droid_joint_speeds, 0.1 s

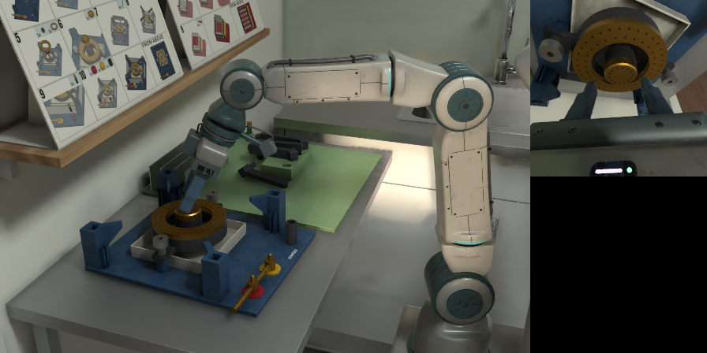R joints -16 2 5 90 1 61 -1, 525 182 112, 41 18 -89, -37 93 1, 59. Torso joints 107. Base. Camera 58 1060 623, 31 -84 -43, -94 -34 -1

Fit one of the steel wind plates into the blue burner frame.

[0.01, 0.07, -0.04, -0.19, -0.07, 0.37, 0.60, 0.83, 0.000, 0.000, 0.000, 0.00]
